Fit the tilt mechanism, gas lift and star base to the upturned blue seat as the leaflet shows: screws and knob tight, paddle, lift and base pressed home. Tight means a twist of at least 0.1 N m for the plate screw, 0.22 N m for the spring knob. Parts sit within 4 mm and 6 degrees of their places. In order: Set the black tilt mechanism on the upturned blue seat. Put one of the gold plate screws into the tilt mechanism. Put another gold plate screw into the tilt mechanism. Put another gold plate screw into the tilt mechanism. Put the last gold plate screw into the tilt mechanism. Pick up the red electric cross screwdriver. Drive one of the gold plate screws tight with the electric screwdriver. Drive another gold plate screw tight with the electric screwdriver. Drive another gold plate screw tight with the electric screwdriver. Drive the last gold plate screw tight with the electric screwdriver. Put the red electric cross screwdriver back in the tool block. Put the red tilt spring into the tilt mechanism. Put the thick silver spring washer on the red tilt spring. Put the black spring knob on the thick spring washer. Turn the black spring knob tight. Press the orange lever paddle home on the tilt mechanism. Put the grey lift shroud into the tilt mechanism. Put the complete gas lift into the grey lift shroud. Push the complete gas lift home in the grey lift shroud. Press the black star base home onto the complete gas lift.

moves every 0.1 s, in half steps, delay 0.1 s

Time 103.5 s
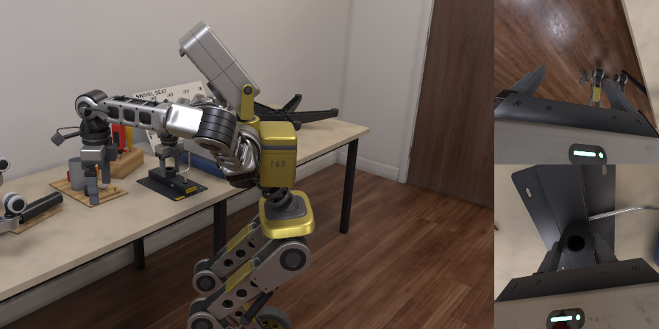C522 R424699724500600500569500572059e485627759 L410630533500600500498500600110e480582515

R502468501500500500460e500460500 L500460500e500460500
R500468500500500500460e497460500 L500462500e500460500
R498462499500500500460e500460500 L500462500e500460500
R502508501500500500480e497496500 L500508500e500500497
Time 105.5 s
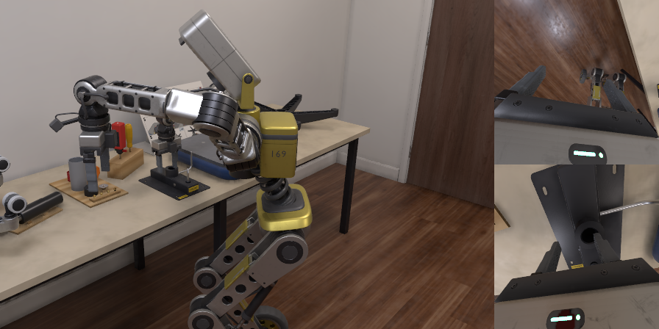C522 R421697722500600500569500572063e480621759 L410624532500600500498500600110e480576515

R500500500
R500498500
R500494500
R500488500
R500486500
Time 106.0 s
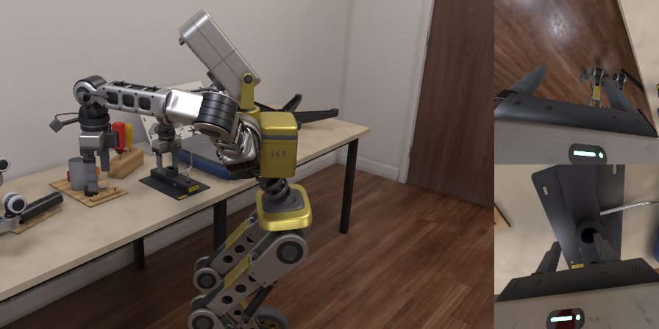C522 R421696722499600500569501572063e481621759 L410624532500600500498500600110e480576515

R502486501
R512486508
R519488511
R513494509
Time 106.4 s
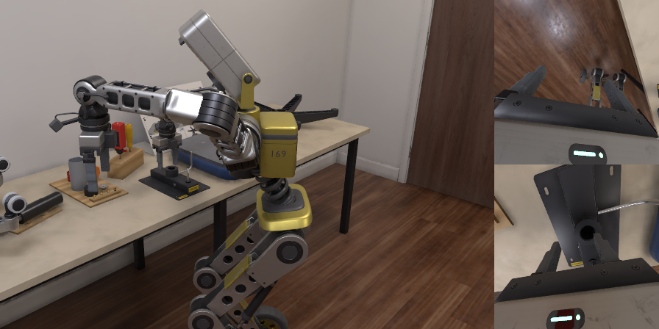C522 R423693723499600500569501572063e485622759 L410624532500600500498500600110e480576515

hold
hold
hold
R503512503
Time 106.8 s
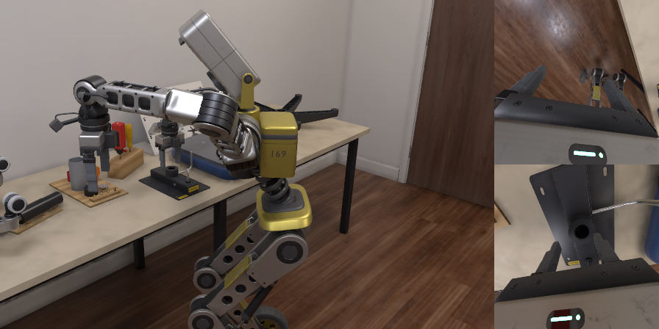C522 R424693724499600500569501572063e486622759 L410624532500600500498500600110e480576515

R508524507
R509540511
R509550511500498500500
R506562508
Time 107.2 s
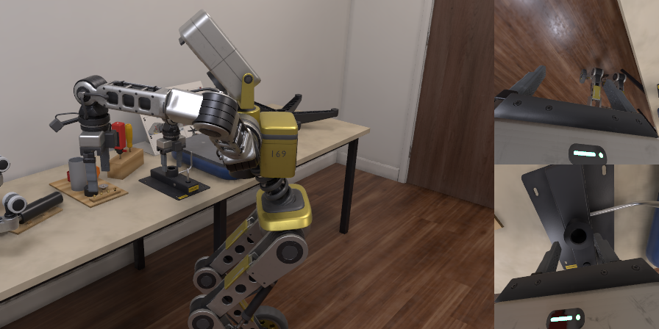C522 R425697725498600501569501573063e486622759 L411624532500600500498500600110e480576515

R508586509 L496502505
R496506505497500500500 L493498508
hold
hold
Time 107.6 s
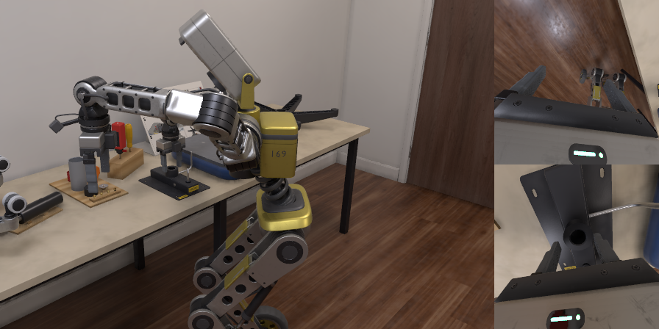C522 R425697726500600503569498573063e485622759 L410624532500600500498500600110e480576515

hold
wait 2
R500504500
R500502500
R500500500
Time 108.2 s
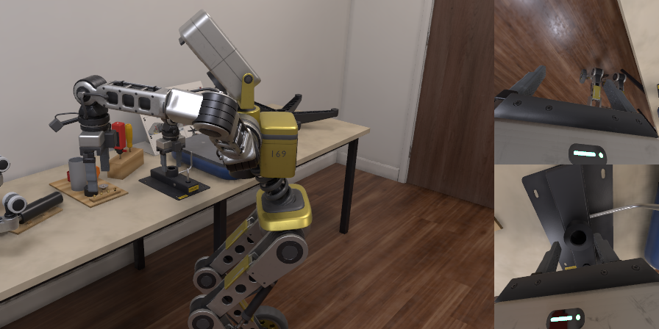C522 R425697726499600502569500573063e486622759 L410624532500600500498500600110e480576515

R500500500500500500527
hold
hold
hold
R501508498497500500500
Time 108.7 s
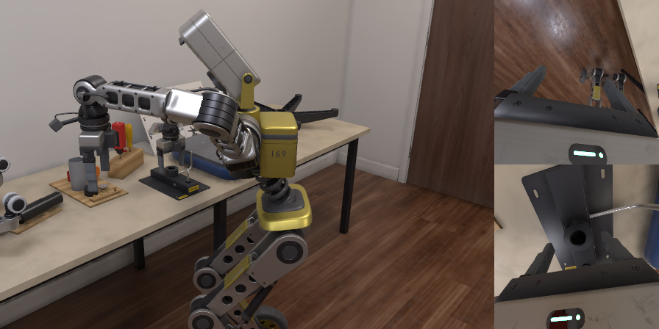C522 R425697726499600502569499573090e486622759 L410624532500600500498500600110e480576515

R506524502496500499500
R507536504
R504540501
R503536500
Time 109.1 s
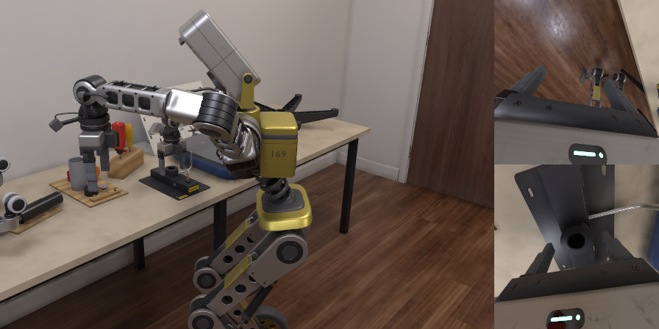C522 R426703726499600500569500573090e485622759 L410624532500600500498500600110e480576515

R500526500
R500518500
R500516500
R500516500
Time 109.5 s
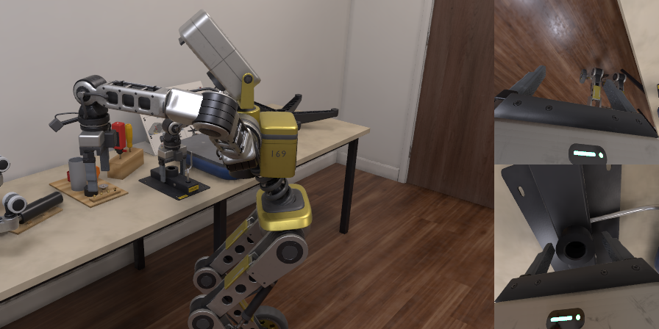C522 R426709726499600500569500573090e483622759 L410624532500600500498500600110e480576515

R500516500
R500514500
hold
hold
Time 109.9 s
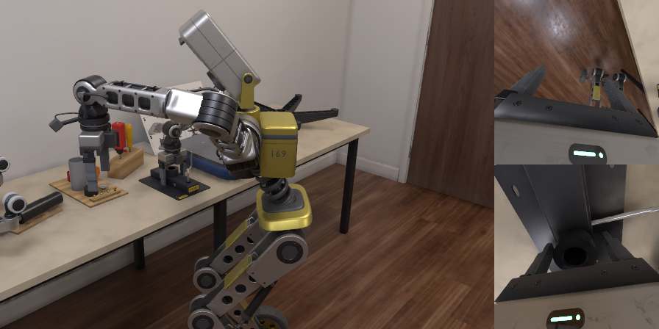C522 R426712726499600500569500573090e481622759 L410624532500600500498500600110e480576515

R500500500500500500460
R500500500500500500460
R500500500500500500460
R498500499500500500460
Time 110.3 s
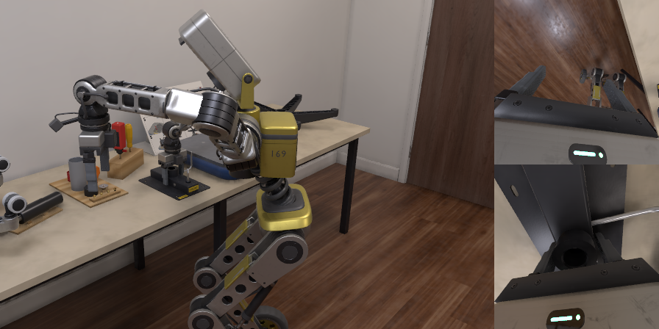C522 R426712726500600500569500573058e481622759 L410624532500600500498500600110e480576515

R498500499500500500490
R500500500500500500490
R500500500500500500490
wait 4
R498496499e500498500 L500496500e500494500
R498484499e500484500 L500484500e500482500
R500464500e500468500 L500468500e500468500
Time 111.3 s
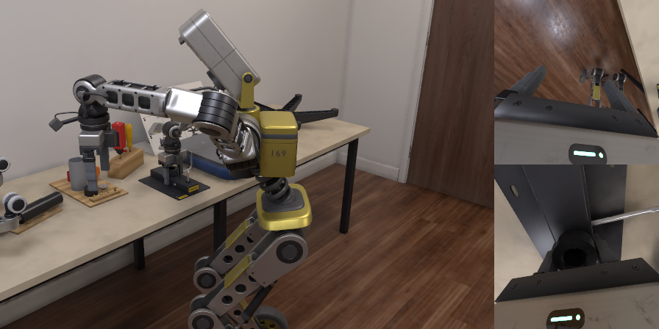C522 R427712726500600500569500573058e481621759 L410622532500600500498500600110e480575515

R496444499e504458501 L501456498e500458500
R497428497e511456502 L501452498e500456500
R500436500e510456501 L501456498e500458500
R498452499e502458501 L501468498e501462498
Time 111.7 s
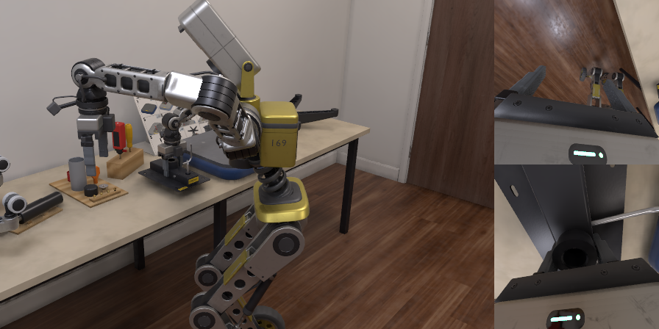C522 R426700727500600500569500573058e482612759 L410612533500600500498500600110e480565516

R500474500e493474499 L501486498e500476497
hold
R501492498
hold
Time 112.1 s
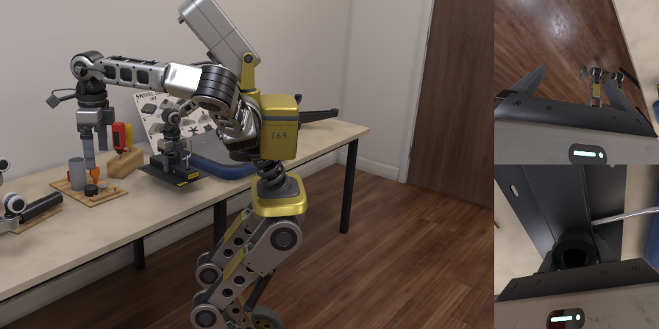C522 R426698727500600500569500573058e481609759 L410611533500600500498500600110e480562515

hold
R508482509
R519474524
R533460547
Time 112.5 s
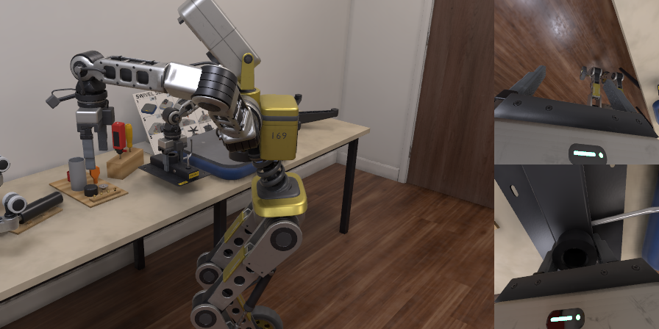C522 R428696729500600500569500573058e485609759 L410610533500600500498500600110e480562515

R544450562500498500500
R553446573
R555448577
R557452581
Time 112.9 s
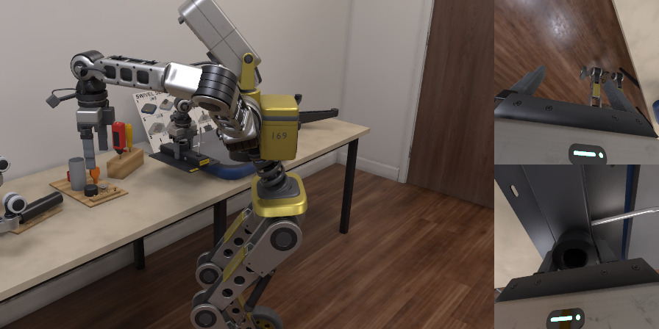C522 R439687745500600500568501574058e506609758 L410610533500600500498500600110e480562515

R558458582e575504478
R560466584e566510475
R560472584500500500500
R560476587
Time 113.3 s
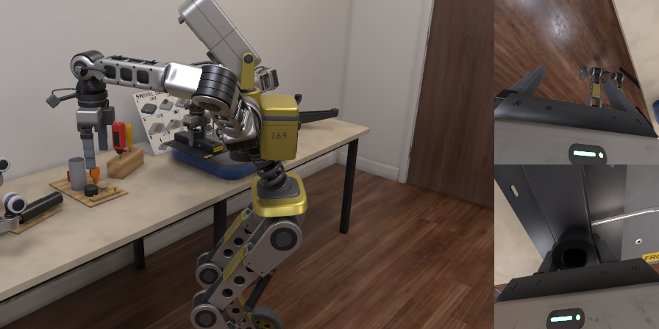C522 R451681763499600499567501574058e521611753 L410610533500600500498500600110e480562515

R561478588
R560478587e525502487
R561478585e520504489
R560478587503500500500e511504494
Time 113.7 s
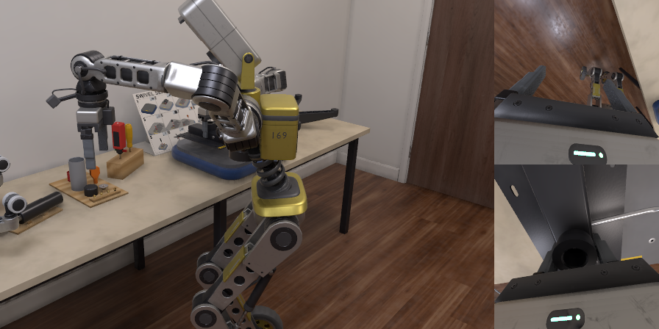C522 R465679783500600499567501574058e528611750 L410610533500600500498500600110e480562515

R560476587
R558476582
R555478577501498498500
R539482555
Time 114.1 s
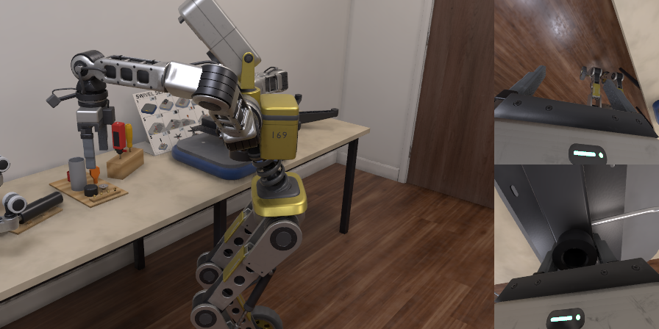C522 R478676801500600499566501575058e527610750 L410610533500600500498500600110e480562515

R522484535
R508486515
hold
R498488499
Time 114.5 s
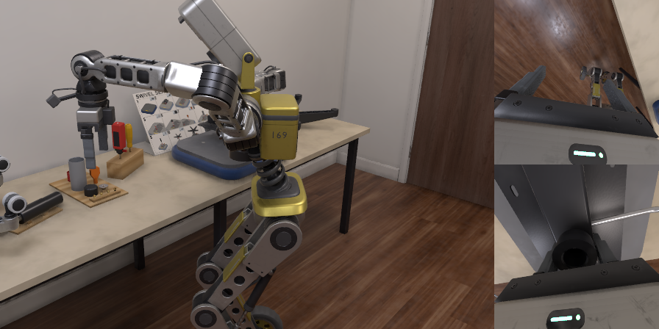C522 R481676806500600500566500575058e526610751 L410610533500600500498500600110e480562515

hold
R498490499
R498496496
R498506496e501510498
R498524496
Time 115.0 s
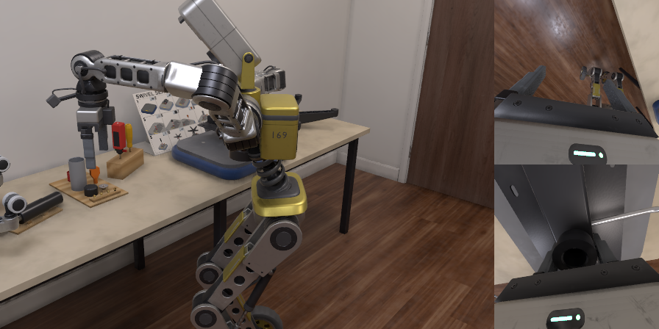C522 R480677806500600500566500575058e526611751 L410610533500600500498500600110e480562515

R498540496
R497548495
R497546495
R498534496500502500500
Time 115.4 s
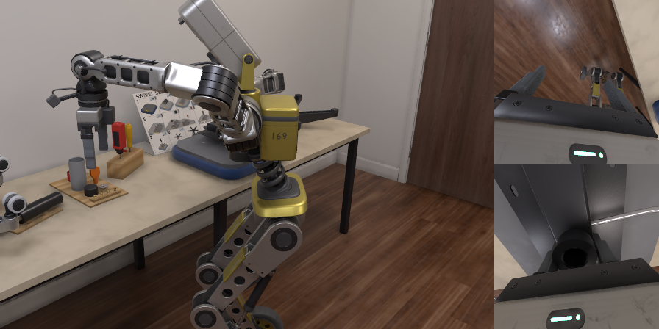C522 R480688805500600500566500575058e524614752 L410610533500600500498500600110e480562515

R498520499e494512500
R498508499
R498502499
R500498497
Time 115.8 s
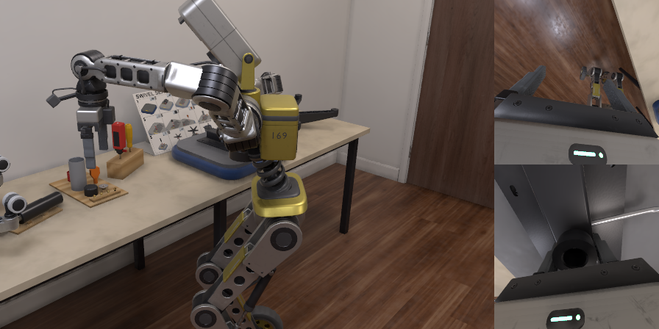C522 R480695805500600500567500574058e522616752 L410610533500600500498500600110e480562515

R500494497
R501494498
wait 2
R501488498
R501484498
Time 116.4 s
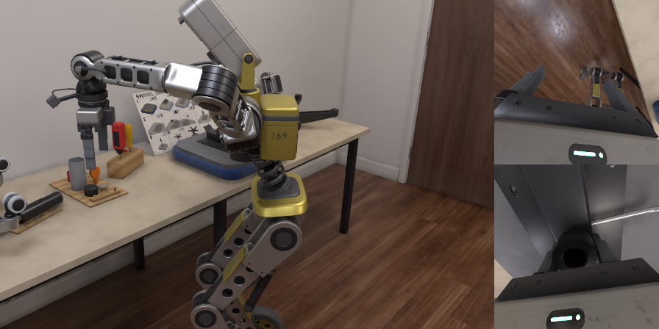C522 R479695805500600500567500574058e522616752 L410610533500600500498500600110e480562515

R501480498
R501480498
R503490497
R501498498
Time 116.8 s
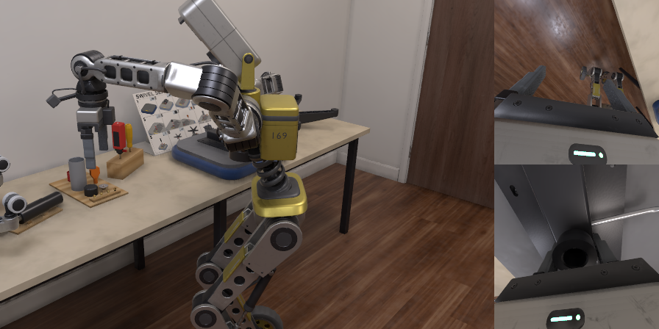C522 R480694805500600500567500574058e523615752 L410610533500600500498500600110e480562515

R498498499
R498494499
hold
hold
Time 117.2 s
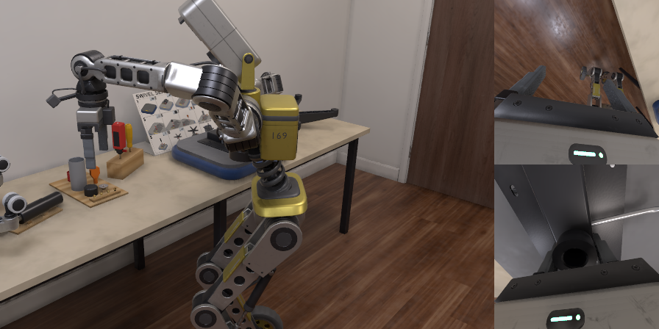C522 R480695805500600500567500574058e523616752 L410610533500600500498500600110e480562515

R501502498500500500524
hold
hold
hold
R500496500
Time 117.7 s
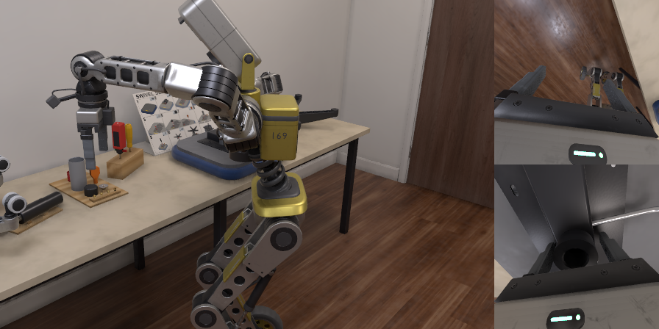C522 R480696805500600500567500574082e523616752 L410610532500600500498500600110e480562515

R500488500
R500474500
R503458500
R500444500500498500500e512490495
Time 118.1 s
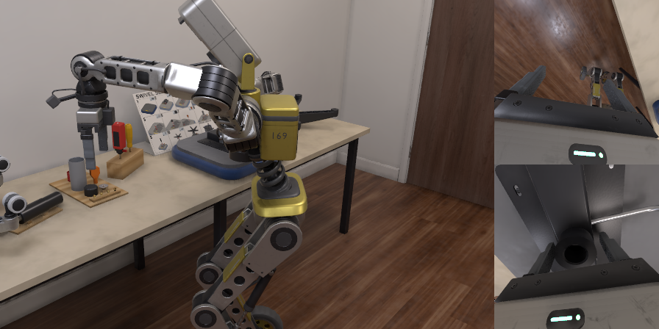C522 R480691805500600500567500574082e524613752 L410610532500600500498500600110e480562515

R500438500
R494438492500494500500
R480440477500488500500
R459456459500482500500
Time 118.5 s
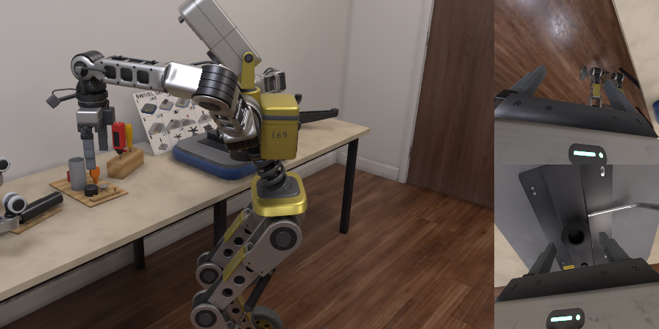C522 R479678803500600500564500577082e527610750 L410610532500600500498500600110e480562515

R438480441498480499500e495498503
R424496429498480499500e490504505
R422500425500480500500
R425500424500480500500
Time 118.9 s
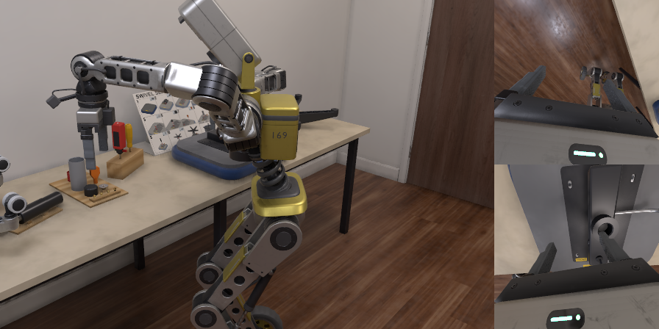C522 R465674790500600500552500585082e525609752 L410611532500600500498500600110e480562515

R422500425499480502500
R422500425499480502500e461502517
R422500425498480499500e455504519
R424500426498480499500
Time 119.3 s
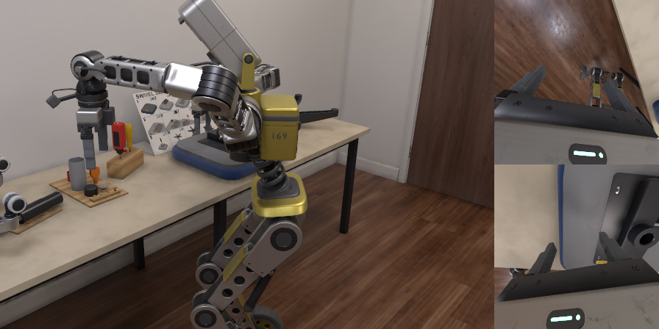C522 R448674773500600500538500592082e516609755 L410610532500600500498500600110e480562515

R424500426500480500500
R422500425499480502460
R422500425499478502460
R424500426500478500460
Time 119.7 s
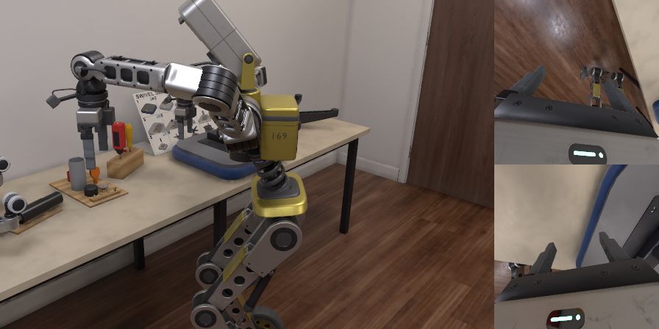C522 R432674756500600500523500597064e501608759 L410610532500600500498500600110e480562515

R424502426500480500475
R424506426499480502500
R424510426499480502500
R425512427500480500500
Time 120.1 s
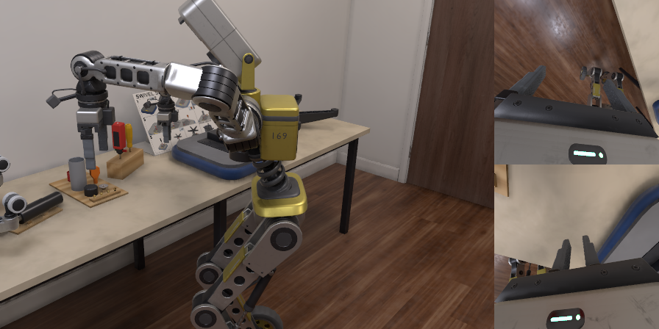C522 R415675739500600500507500600024e481607759 L410610532500600500498500600110e480562515

R425516427500480500500
R425520427500480500500e405498473
R427524429500480500500e404496464
R426526430499480502500
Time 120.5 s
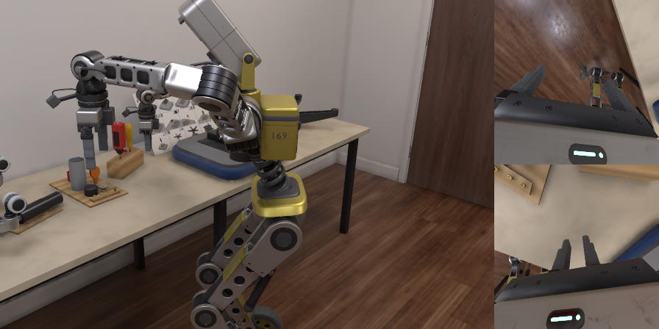C522 R399679723501600500492500600024e459607752 L410610532500600500498500600110e480562515

R427530429499480502500
R427532429500480500500
R427532429502480501500
R428532430500480503500
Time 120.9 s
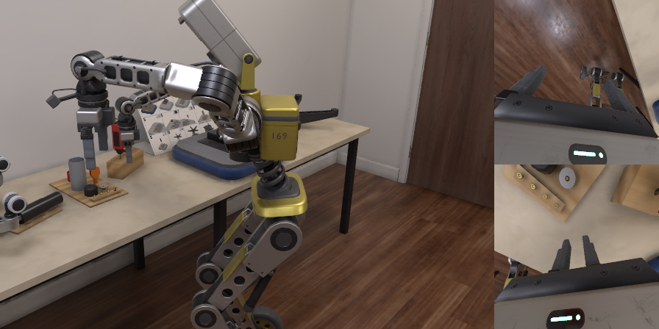C522 R383686707501600500477500597024e440610739 L410610532500600500498500600110e480562515

R428534430499478502500
R428532430500480500500
R431532433500482500500
R444526446500484503500
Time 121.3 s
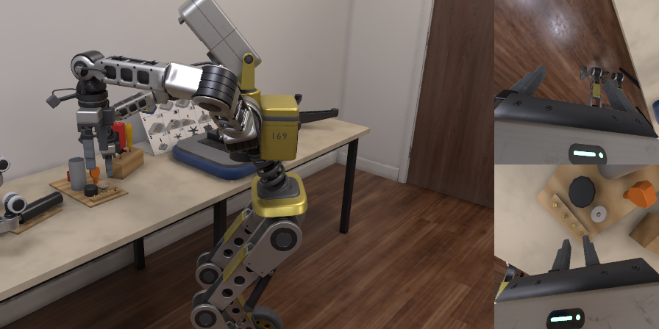C522 R367693691501600500462500592024e426617720 L410610532500600500498500600110e480562515

R461516463500488503500
R477508480
R492504493500498500500
hold
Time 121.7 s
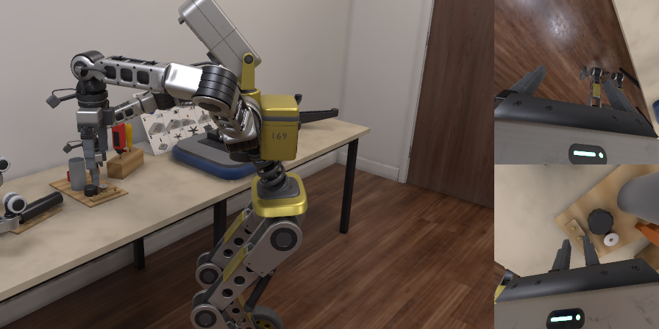C522 R360696684501600500455500590024e423619711 L410610532500600500498500600110e480562515

hold
hold
R497514495
R495528490
